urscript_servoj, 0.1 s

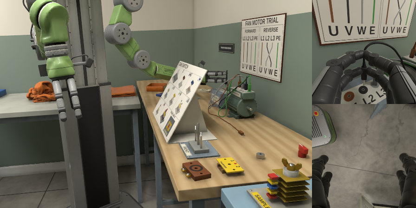R joints 10 -3 71 43 132 137 131, 554 -259 195, 8 6 -100, 98 -20 7, 126, tips 18 -74 147, 18 74 147, -18 74 147, -18 -74 147. L joints 92 -24 52 46 119 -68 0, 273 669 158, 81 58 0, 58 -81 0, 0, tips 18 3 146, 18 -5 147, -18 -10 145, -18 11 145. Torso joints 825. Base. Camera 1287 -440 381, -82 52 -24, 55 84 -4
servoj([0.1674, -0.0483, 1.2469, 0.7516, 2.3075, 2.3969, 2.2860]) # right
rq_move(0) # right
set_thumb([0.018, -0.074, 0.147]) # right
set_index([0.018, 0.074, 0.147]) # right
set_middle([-0.018, 0.074, 0.147]) # right
set_ring([-0.018, -0.074, 0.147]) # right
servoj([1.6092, -0.4214, 0.9094, 0.8046, 2.0791, -1.1928, -0.0064]) # left
rq_move(255) # left
set_thumb([0.018, 0.003, 0.146]) # left
set_index([0.018, -0.005, 0.147]) # left
set_middle([-0.018, -0.010, 0.145]) # left
set_ring([-0.018, 0.011, 0.145]) # left
set_torso([0.825])
set_base([0.000, 0.000, 0.0000])

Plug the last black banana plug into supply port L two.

servoj([1.6141, -0.4209, 0.9037, 0.8032, 2.0825, -1.2001, -0.0108]) # left
set_thumb([0.018, -0.035, 0.115]) # left
set_index([0.018, 0.045, 0.097]) # left
set_middle([-0.018, 0.038, 0.104]) # left
set_ring([-0.018, -0.038, 0.104]) # left
set_base([0.000, 0.000, 0.0002])
